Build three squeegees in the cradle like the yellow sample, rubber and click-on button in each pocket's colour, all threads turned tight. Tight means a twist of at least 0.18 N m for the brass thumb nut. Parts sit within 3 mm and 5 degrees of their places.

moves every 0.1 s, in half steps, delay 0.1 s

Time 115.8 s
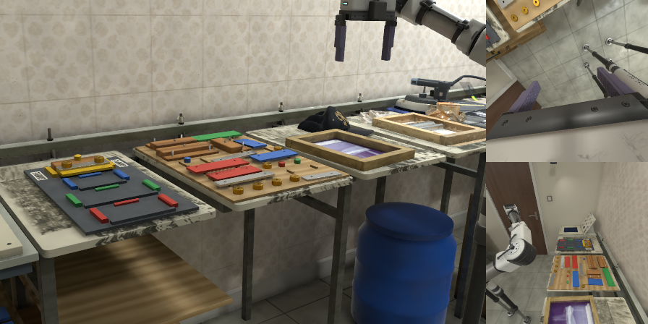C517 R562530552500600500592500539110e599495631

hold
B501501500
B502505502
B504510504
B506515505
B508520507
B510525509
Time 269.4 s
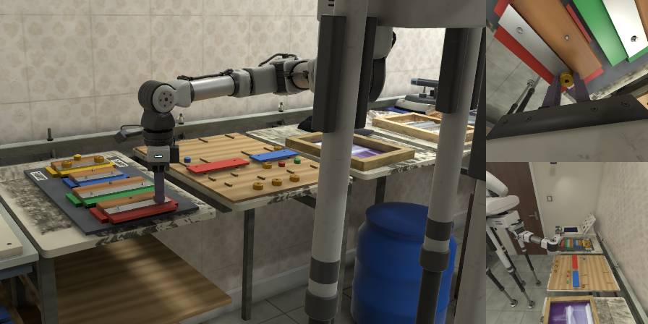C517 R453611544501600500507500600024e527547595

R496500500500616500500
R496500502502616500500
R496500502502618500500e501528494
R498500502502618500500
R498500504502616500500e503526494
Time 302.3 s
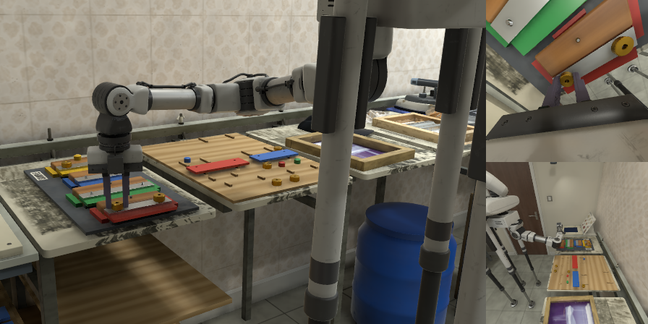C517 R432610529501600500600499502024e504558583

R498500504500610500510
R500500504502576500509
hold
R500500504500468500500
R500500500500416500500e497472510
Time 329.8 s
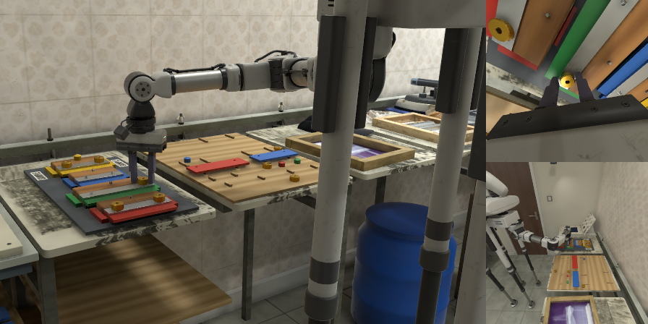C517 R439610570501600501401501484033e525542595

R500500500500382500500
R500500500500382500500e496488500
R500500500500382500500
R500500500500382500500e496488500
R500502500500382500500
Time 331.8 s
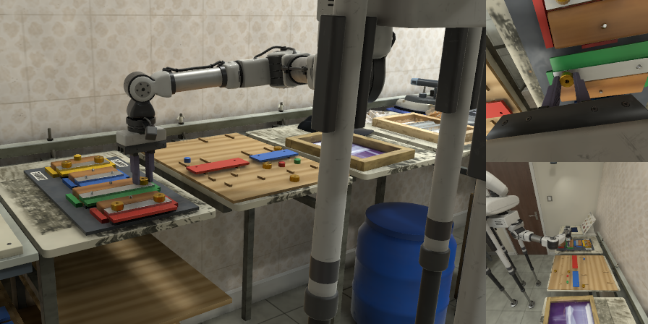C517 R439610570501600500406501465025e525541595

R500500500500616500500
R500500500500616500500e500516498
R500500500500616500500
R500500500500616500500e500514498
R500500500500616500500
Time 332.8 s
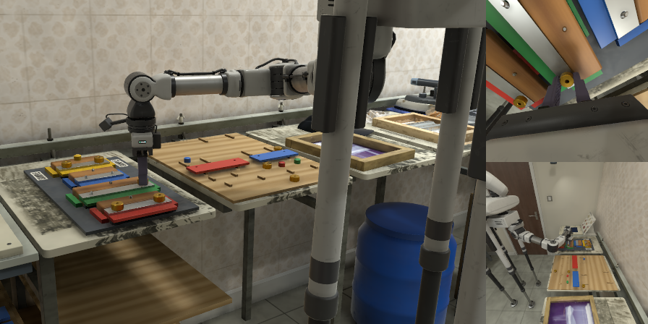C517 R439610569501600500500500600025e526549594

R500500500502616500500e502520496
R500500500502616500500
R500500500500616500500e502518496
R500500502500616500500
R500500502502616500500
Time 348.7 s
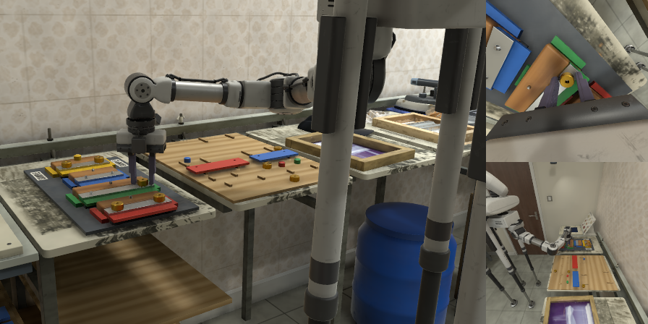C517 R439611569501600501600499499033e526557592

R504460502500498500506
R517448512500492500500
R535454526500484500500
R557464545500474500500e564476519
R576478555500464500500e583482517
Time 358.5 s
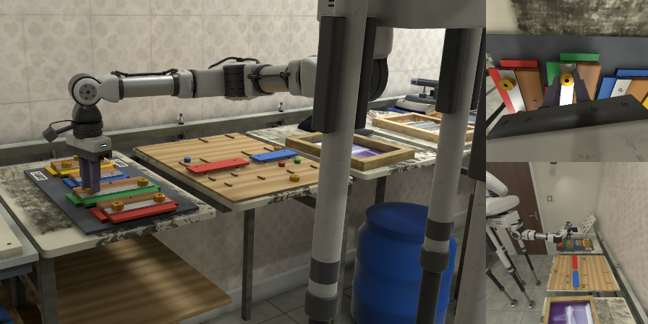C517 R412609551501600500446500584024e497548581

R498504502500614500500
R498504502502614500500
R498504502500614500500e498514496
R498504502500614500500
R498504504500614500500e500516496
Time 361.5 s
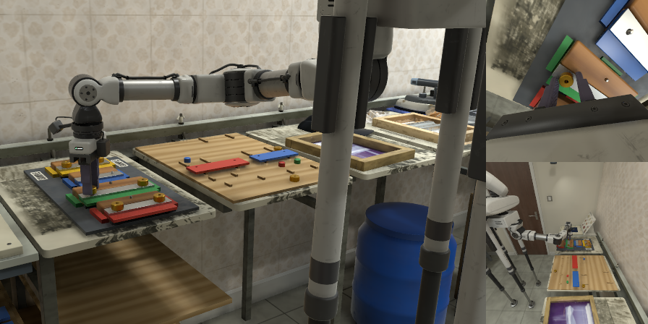C517 R412610551501600500489500599033e498550581

R500498500500382500500
R500500500500382500500e498486502
R500500498500382500500
R500500500500382500500e498484502
R500500500500382500500
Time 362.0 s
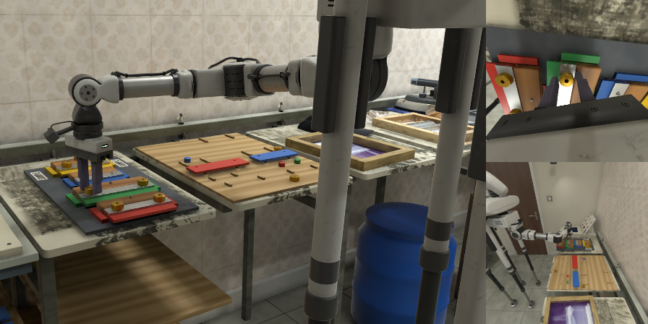C517 R412610551501600500405501531033e497546582

R500500500500382500500e500486502
R500500498500382500500
R500500500500382500500e500486502
R500500500500382500500
R500500500500382500500
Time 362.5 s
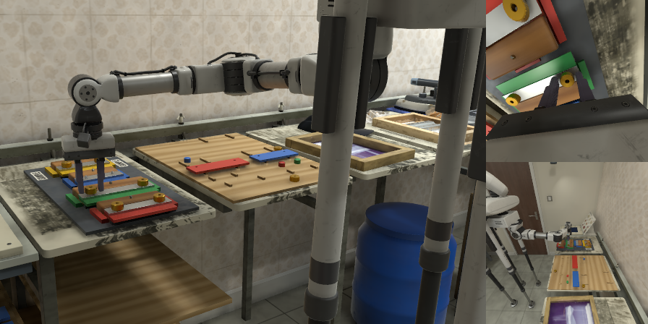C517 R412610551501600501418501443033e497543582

R498500500500382502500e502490502
R498500500500382502500
R500498500500382500500
R502500500500390500500e496492500
R500500500500428500500
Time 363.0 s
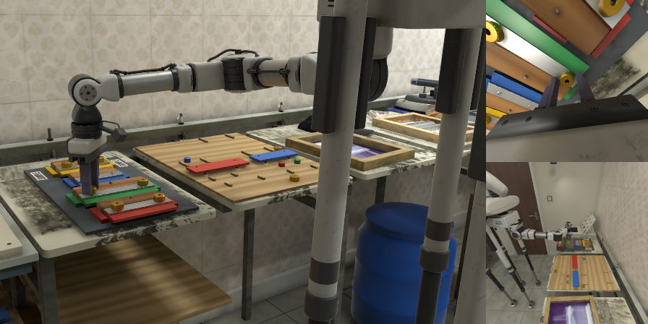C517 R412610551501600501506501400033e497541582

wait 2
R500500500500500500500
hold
R500500500500502500467
R500500500500506500500
R500500500500518500500
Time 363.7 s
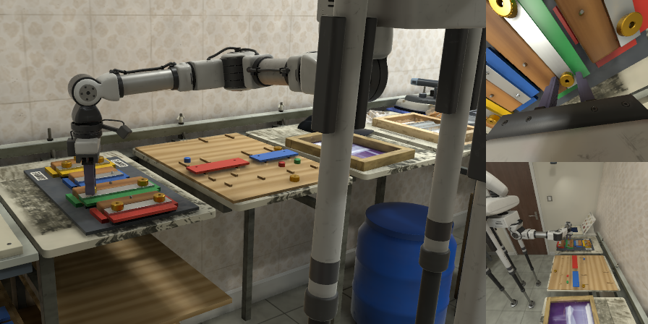C517 R412610551501600501517501402033e496541582

R500500500500552500500
R500500500500590500500e502504500
R500500500500612500500
R500500500500616500500e502506500
R500500500500616500500
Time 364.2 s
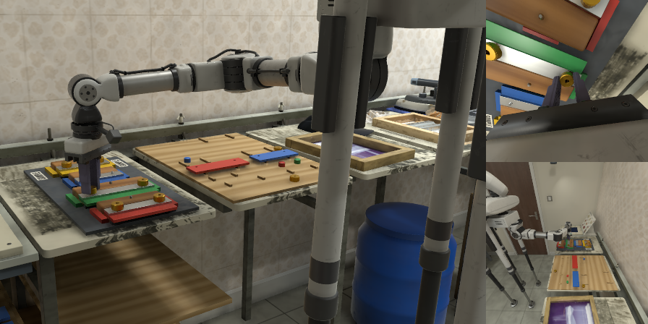C517 R412610551501600501447501415025e497542582

R500500502500614500500e502506500
R500500502500616500500
R500500500500616500500e498508498
R500500500500616500500
R500500502500616500500e502506500
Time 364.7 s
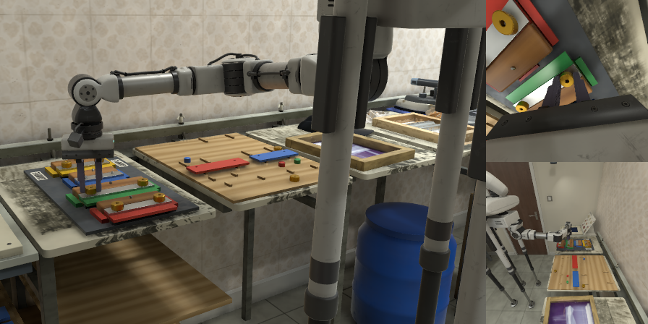C517 R412610551501600501400501500025e497545582

R500500502500616500500
R500500502500616500500
R500500502500616500500e500512498
R500500502500616500500
R500500502500616500500e500510498
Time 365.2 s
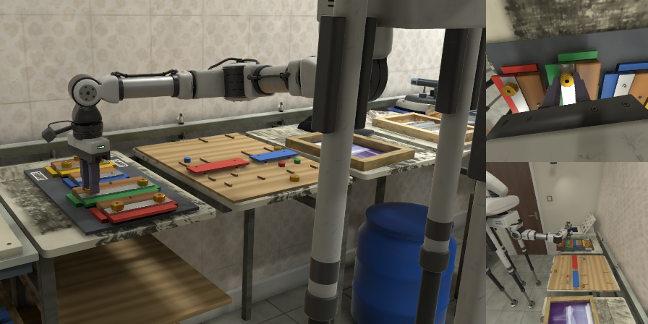C517 R412610551501600501457500590025e497548581

R500500502500616500500
R500500502500616500500e500510498
R500500502500616500500
R500500502500616500500
R500500502500616500500e500516496
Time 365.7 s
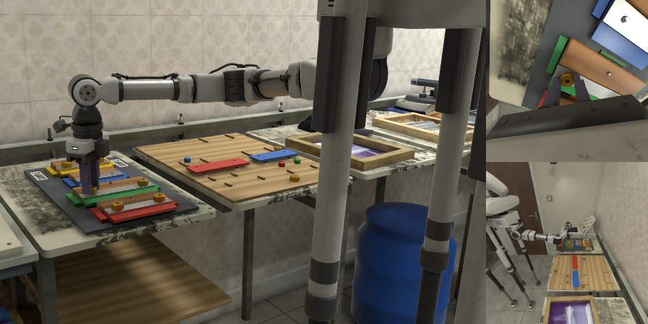C517 R412610551501600500545499589025e497552580

R500500502500616500500
R500500504500616500500
R500500504500616500500e502516496
R500500504500616500500
R500500504500616500500
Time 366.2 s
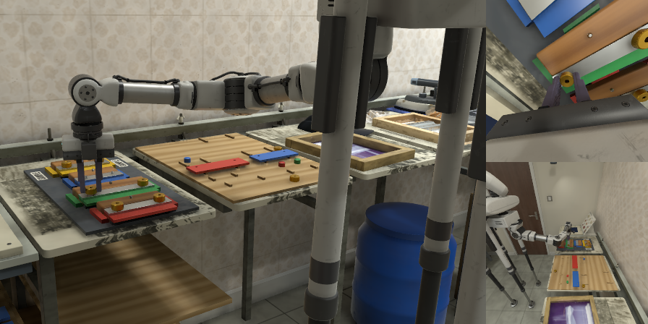C517 R412610551501600500600499509025e498556579

R500500504502616500500e501520494
R500500504502616500500
R500500504500608500510e501516494
R500500504500576500508
R500500504502532500500
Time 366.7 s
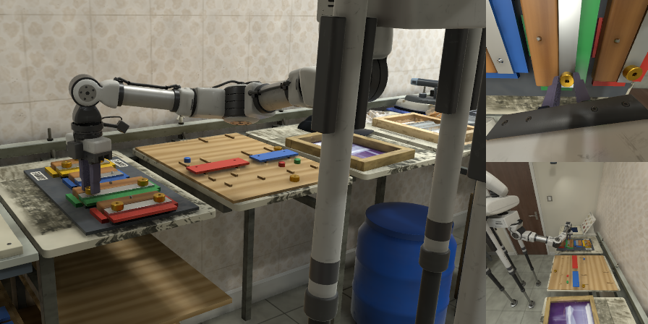C517 R412610551501600500568500427033e498561578

R500500500500468500500
R500500498500414500500e499480508
R500500500500388500500
R500500500500382500500
R500500500500382500500e499478508
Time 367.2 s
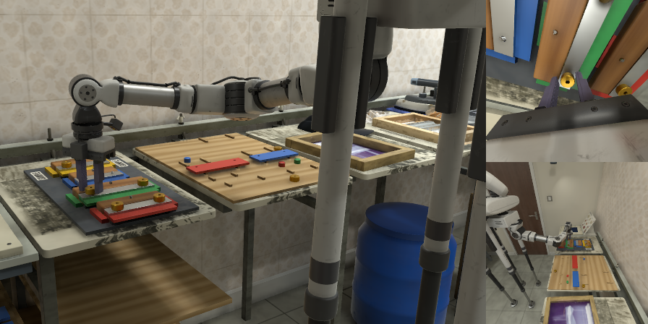C517 R412610551501600500599499483033e498558579

R500500500500382500500
R500498500500382500500e501474508
R500500498500382500500
R500500500500382500500
R500502498500382500500e500484504
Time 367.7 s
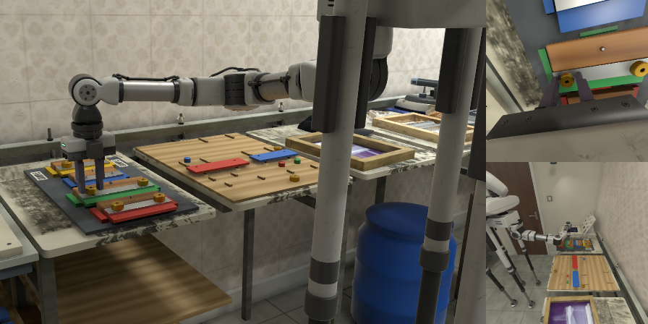C517 R412610551501600501556499583033e498553580

R500500500500382500500
R500498500500382500500
R500500500500382500500e500484504
R500500500500382500500
R500500500500382500500e500480504
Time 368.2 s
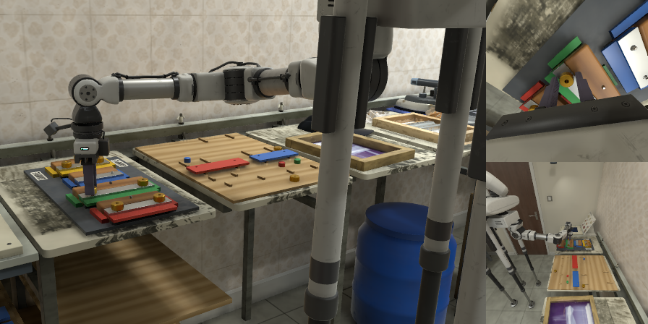C517 R412610552501600501467500594033e497548581

R500500498500382500500
R500500500500382500500
R500500500500382500500e500486502
R500500500500382500500
R500500500500382500500
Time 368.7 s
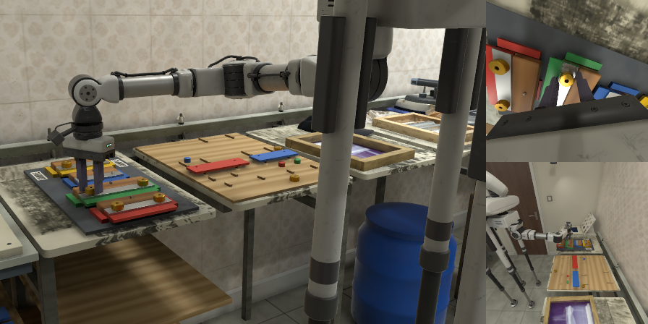C517 R412610551501600500402501520033e497545582

R500500500500382500500e496490500
R500500500500382500500
R500500500500382502500e498486502
R500502498500382500500
R500500500500382500500
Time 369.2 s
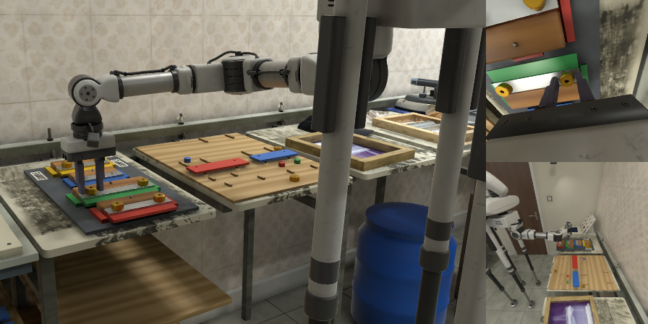C517 R412610551501600501433501426033e497542582

R500500500500382500500e498494500
R500500500500382502500
R500498500500390500500e502486502
R500500500500428500500
hold
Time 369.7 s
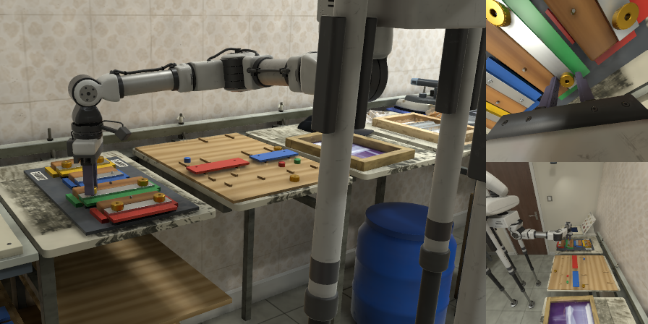C517 R412610551501600501518501402033e496540582

hold
hold
R500500500500506500467
R500500500500518500500
R500500500500554500500
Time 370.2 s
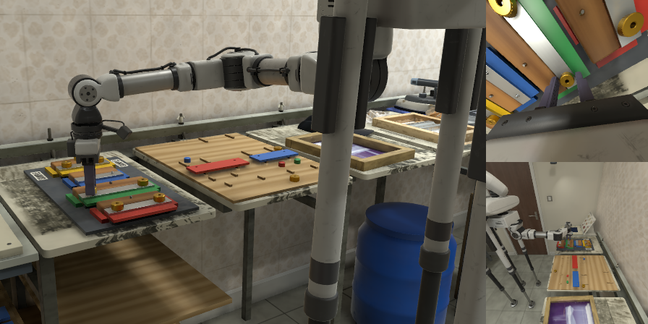C517 R412610551501600501515501401033e496541582

R500500500500590500500e502504500
R500500500500610500500
R500500500500616500500
R500500500500616500500e502506500
R500500500500616500500
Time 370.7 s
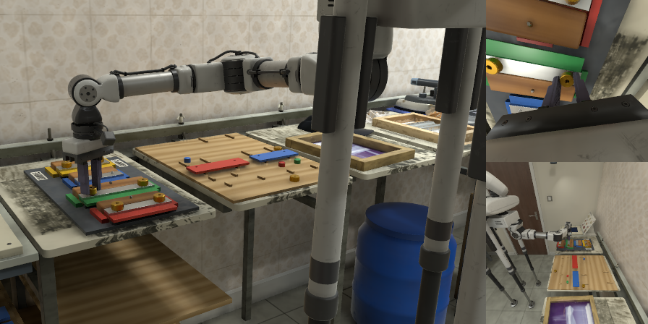C517 R412610551501600501425501434025e497543582

R500500500500616500500
R500500502500616500500e502506500
R500500502500616500500
R500500502500616500500
R500500502500616500500e500512498
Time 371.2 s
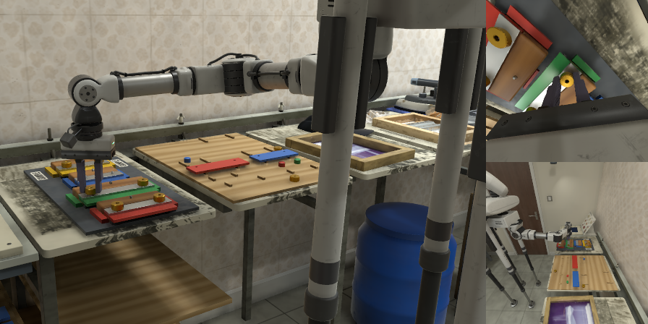C517 R412610551501600501402501519025e497545582

R500500502500616500500
R500500502500616500500e498508498
R500500502500616500500
R500500502500616500500e500512498
R500500502500618500500
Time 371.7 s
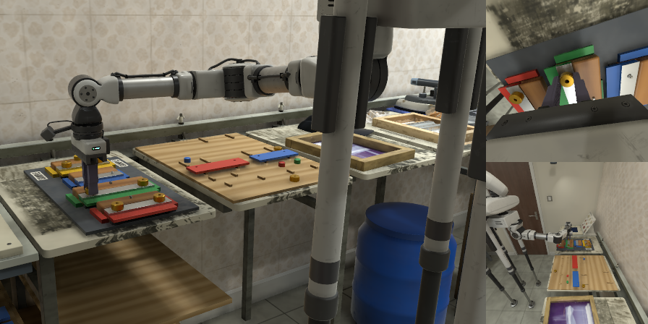C517 R412610551501600501465500594025e497548581

R500500502500618500500e502512498
R500500502500616500500
R500500502500616500500e502512498
R500500502500616500500
R500500502500616500500
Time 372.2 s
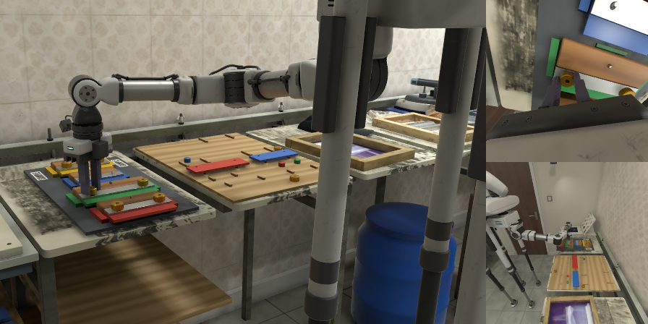C517 R412610551501600501562499579025e498552580

R500498502500616500500e500516496
R500498502500616500500
R500498504500616500500e500514496
R500500504500616500500
R500500504500616500500e501518494
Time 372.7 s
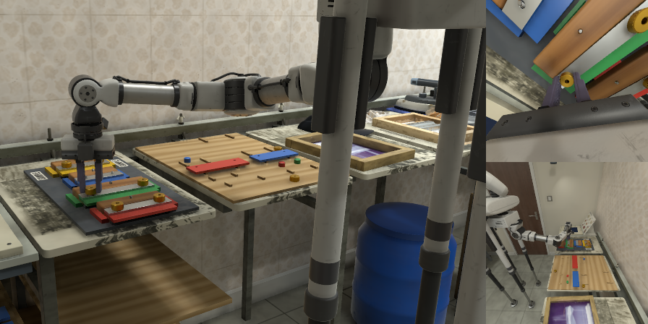C517 R412610551501600500599499489025e498557579

R500500504502616500500
R500498504500610500510
R500498504500578500508e500512496
R500500504500532500500
R500500504502468500500
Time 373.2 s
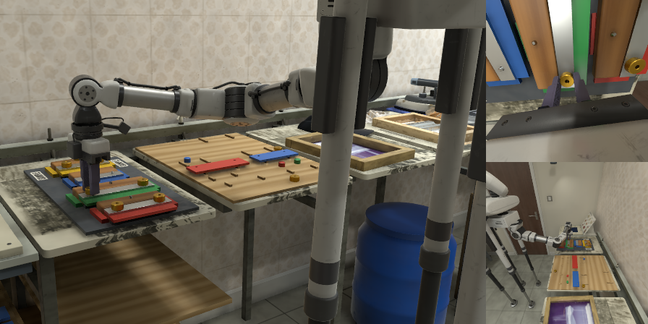C517 R412610551501600500566499425025e498561578

R500500504502416500500
R500500500500386500500e499476508
R500500498500382500500
R500498500500382500500e499474508
R500500498500382500500
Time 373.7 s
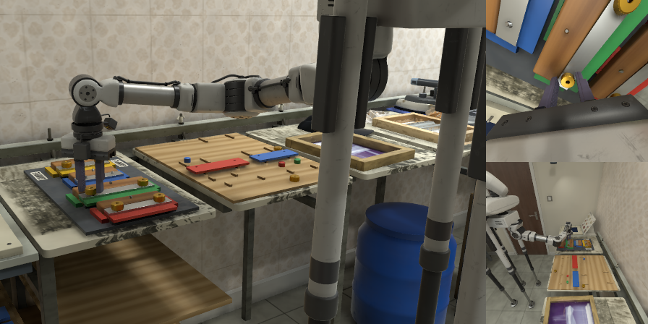C517 R412610551501600501600499504033e498556579

R500500500500382500500e501476508
R500502498500382500500
R500498500500382500500
R500500498500382500500e498482504
R500500500500382500500
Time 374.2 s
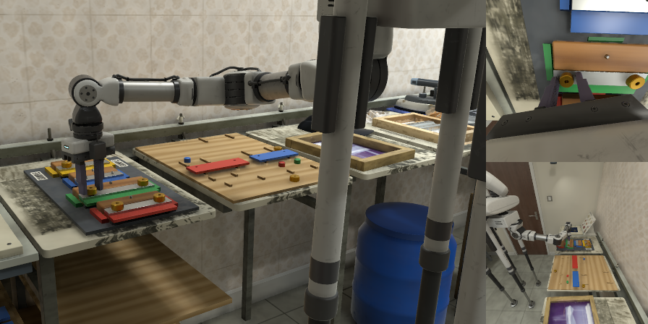C517 R412610551501600501548499588033e498551581

R500500500500382500500
R500500500500382500500e496486502
R500500500500382500500
R500500500500382500500e500480504
R500500498500382500500
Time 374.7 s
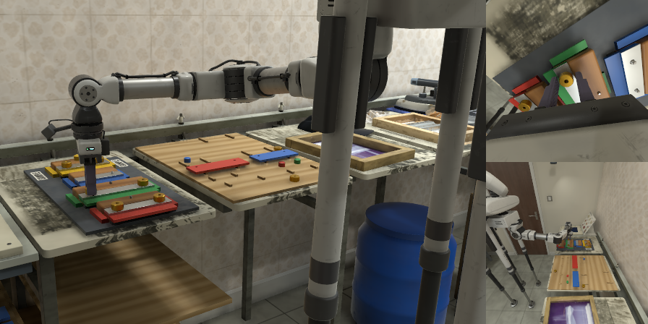C517 R412610551501600500449500586033e497548581

R500498500500382500500
R500500500500382500500e500486502
R500500500500382500500
R498500500500382500500
R500500500500382500500e496490500
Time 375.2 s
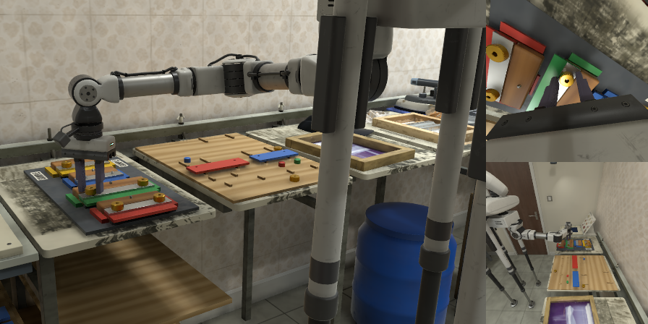C517 R412610551501600500401501489033e497545582

R500500500500382500500
R500500500500382500500e502488502
R500500498500382500500
R500500500500382502500e500490502
R500500500500382502500
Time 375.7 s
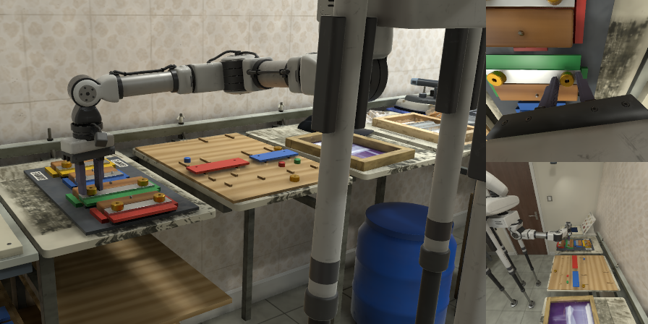C517 R412610551501600501450501414033e497542582

R500500502500382500500e502488502
R500500500500390500500
R500500500500428500500
hold
hold
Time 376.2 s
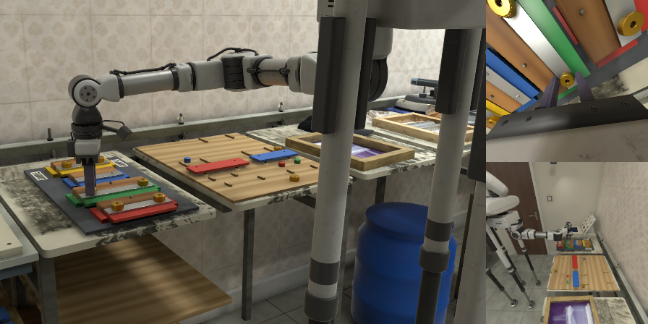C517 R412610551501600501520500402033e497541582

R500500500500500500500
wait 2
R500500500500506500467
R500500500500518500500
R500500500500554500500e500498500
R500500500500590500500
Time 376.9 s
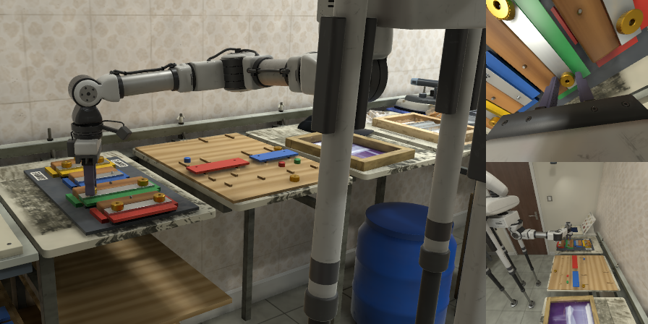C517 R412610551501600500504500400025e497541582

R498500500500612500500
R498500500500616500500e502504500
R500500500500616500500
R500500502500616500500
R500500502500616500500e502508500
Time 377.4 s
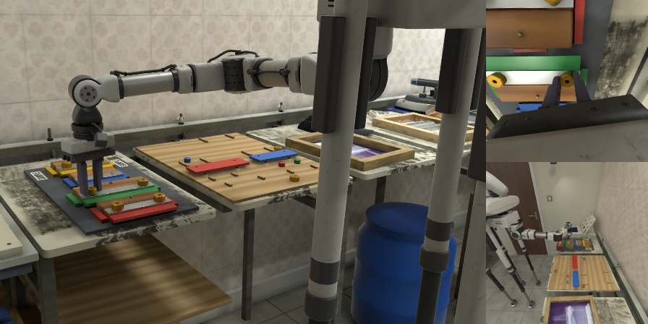C517 R412610551501600500418501442025e497543582

R500500502500616500500
R500500502500616500500
R500500502500616500500e498508498
R500500502500616500500
R500500502500616500500
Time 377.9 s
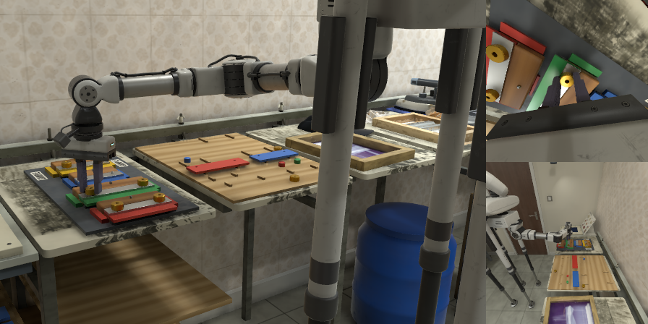C517 R412610551500600501408500539025e497545582

R500500502500616500500e498510498
R500500502500616500500
R500500502500616500500e498508498
R500500502500618500500
R500500502500618500500e502512498
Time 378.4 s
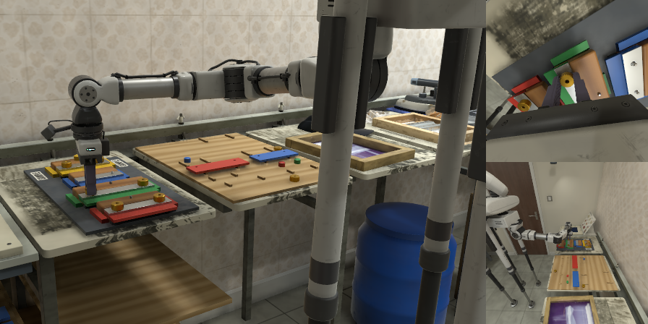C517 R412610551501600501485499599025e497549581

R500500502500616500500
R500500502500616500500e502510498
R500500502500616500500
R500500502500616500500
R500500502500616500500e502518496
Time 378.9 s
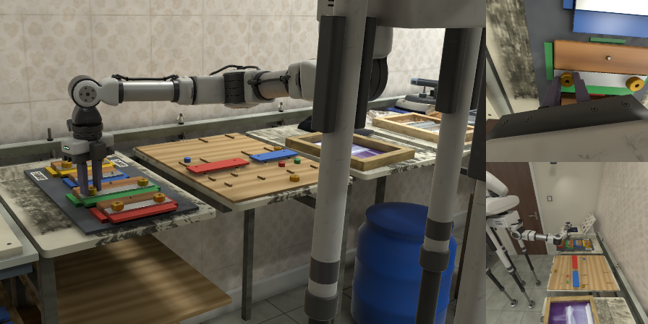C517 R412610551501600501576499565025e498553580

R500500502500616500500
R500500502500616500500e502516496
R500500502500616500500
R500500502500616500500e503520494
R500500504500616500500
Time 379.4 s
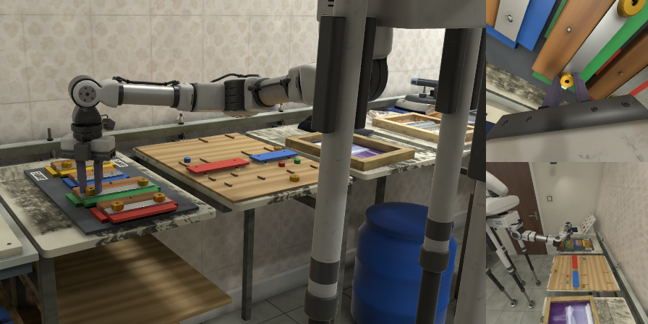C517 R412610551501600500595499469025e498558579

R500498504500610500510e503518494
R500500504500578500508
R500500504502532500500
R500500504502468502500
R500500502500414500500e501480508
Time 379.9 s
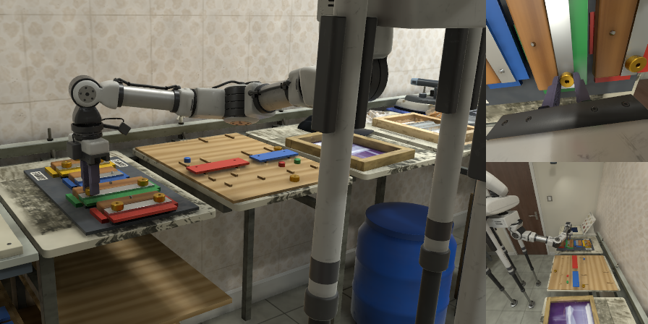C517 R412610551501600501571500430033e498560578

R500500498500386500500
R498498498500382500500e497474508
R500500500500382500500
R500500500500382500500e501478508
R500502498500382500500
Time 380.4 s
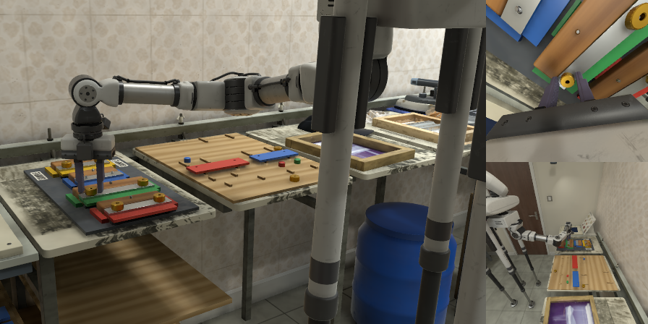C517 R412610552501600501597499524033e498555580

R500500498500382500500e499478506
R500500500500382500500
R500498500500382500500
R500500500500382500500e498480504
R500500500500382500500
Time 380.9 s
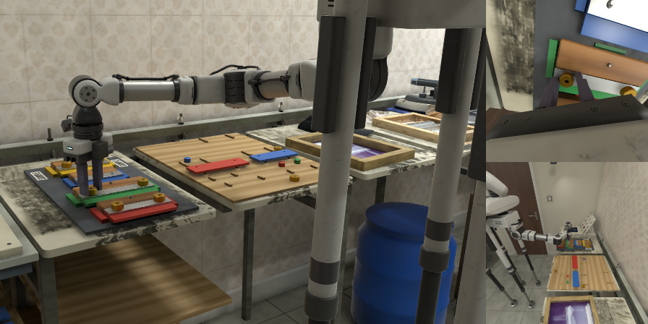C517 R412610551500600500529499596033e498550581

R500500500500382500500
R500500500500382500500e498486502
R500500500500382500500
R500500498500382500500
R500500498500382500500e498484502
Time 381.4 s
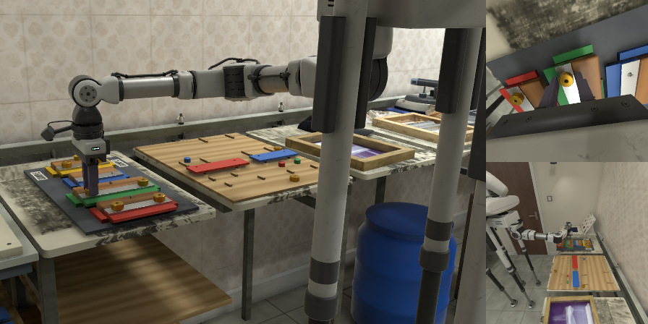C517 R412610551501600500432500574033e497547581

R500500500500382500500
R500498500500382500500
R500500500500382500500e502488502
R500500500500382500500
R500500500500382500500
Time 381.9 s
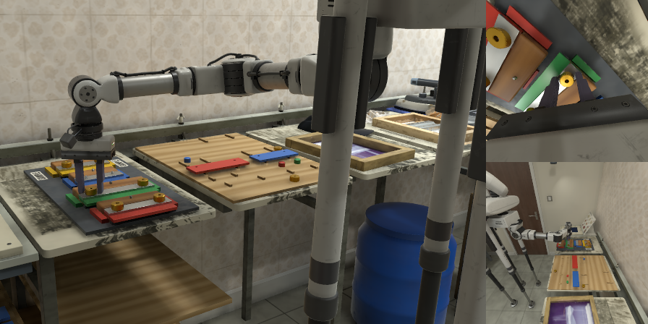C517 R412610552501600501402501479033e497543582

R500500498500382500500e498494500
R500500500500382502500
R500500500500382502500e500488502
R500502500500384500500
R500500500500382500500e496488500
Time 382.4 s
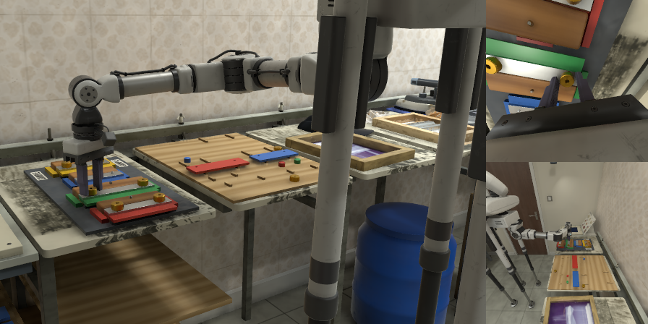C517 R412610551501600501468501405033e497542582

R500500500500390500500
R500498502500428500500
R500500500500470500500
hold
hold
